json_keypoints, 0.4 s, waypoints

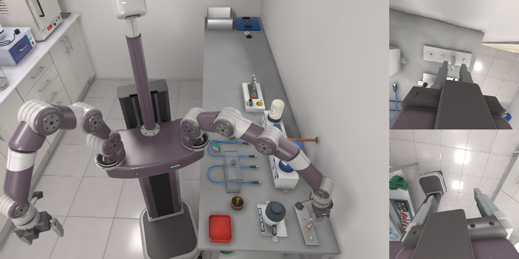R 319 -436 281, 0 0 -100, 0 -100 0, 94. L 454 620 141, 5 20 -98, 96 -26 -1, 31. Base. Camera 827 -14 1197, -68 18 -71, 26 97 -1
{"right": {"points": [318.9, -436.4, 400.6, 318.6, -379.4, 280.6, 318.6, -493.4, 280.6]}, "left": {"points": [447.6, 595.9, 258.1, 478.1, 613.6, 140.6, 429.0, 627.1, 140.9]}, "base": [0.0, 0.0, 0.000]}

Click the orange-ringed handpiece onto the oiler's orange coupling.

{"left": {"points": [446.8, 596.4, 158.3, 477.3, 614.1, 40.9, 428.3, 627.5, 41.2]}}
